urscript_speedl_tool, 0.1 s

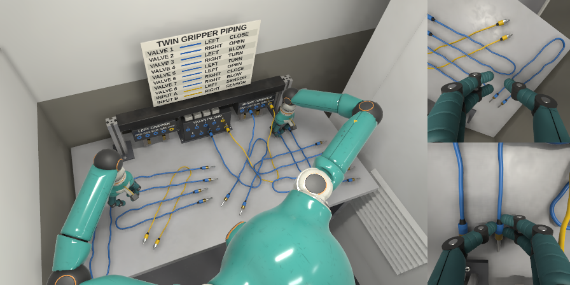R 331 1112 848, 0 100 -1, -91 -1 -42, 6, tips 0 -11 144, 12 11 145, -12 12 145. L -268 928 422, -1 100 0, -69 0 -73, 15, tips 0 17 146, 12 -16 146, -12 -15 147. Base. Camera 1128, 2 82 58, 100 -2 0

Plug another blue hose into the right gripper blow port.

speedl(in_tool([0.001, 0.001, -0.110, 0.00, 0.00, 0.00]), a=5) # right
rq_move(255) # right
set_thumb([0.000, 0.020, -0.010]) # right
set_index([0.000, -0.020, 0.000]) # right
set_middle([0.000, -0.020, 0.000]) # right
speedl(in_tool([0.000, 0.000, 0.000, 0.00, 0.00, 0.00]), a=5) # left
rq_move(224) # left
set_thumb([0.000, 0.000, 0.000]) # left
set_index([0.000, 0.000, 0.000]) # left
set_middle([0.000, 0.000, 0.000]) # left
set_base([0.000, 0.000, 0.00])
